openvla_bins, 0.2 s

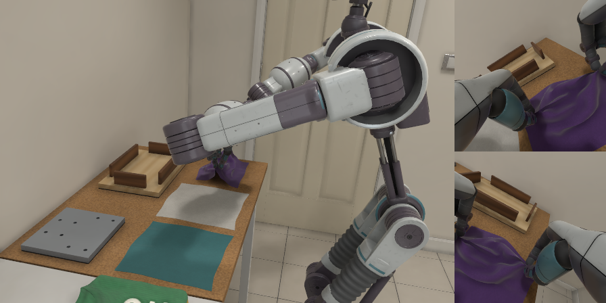R 2 -28 1772, -8 96 26, -97 -13 18, 0, tips 22 49 152, 25 69 154, 9 55 79. L -34 49 1607, -3 91 42, 97 13 -20, 0, tips 21 -49 154, 24 -69 156, 9 -56 78. Base. Camera 697, 6 -93 -36

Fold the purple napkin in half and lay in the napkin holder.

128 122 127 133 129 126 0 128 128 128 128 128 128 128 128 128 128 115 122 127 125 127 0 128 128 128 128 128 128 128 128 128 128 128 128
